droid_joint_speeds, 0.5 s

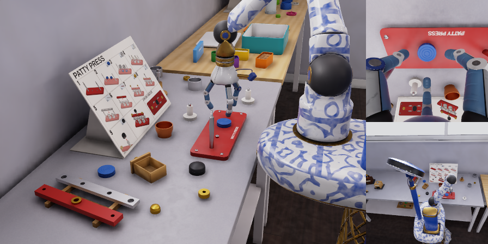R joints -103 -32 -119 128 -43 43 -46, 376 -148 83, 0 0 -100, 50 86 0, 76, tips 0 -46 147, 40 23 147, -39 23 147. Torso joints 575. Base. Camera 83 1106 669, 30 -84 -45, -95 -32 -3

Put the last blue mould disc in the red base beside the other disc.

[0.11, 0.13, 0.17, -0.01, 0.20, 0.10, -0.11, 0.46, 0.000, 0.000, 0.000, 0.000, 0.000, 0.000, 0.000, 0.000, 0.000, 0.001, 0.000, 0.000, 0.000]
